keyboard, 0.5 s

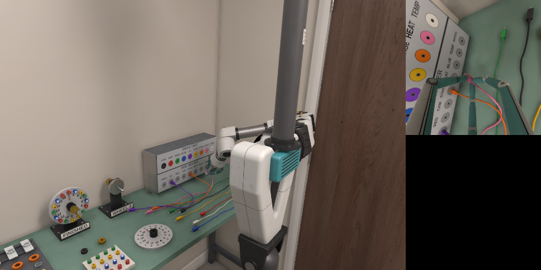R 50 645 1371, -25 75 62, 29 67 -69, 12, tips 0 -22 200, 6 1 200, -8 2 200. Base. Camera 716, 1 29 96, 100 -2 0

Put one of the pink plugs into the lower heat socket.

> a25 f13 w20 q16 z12
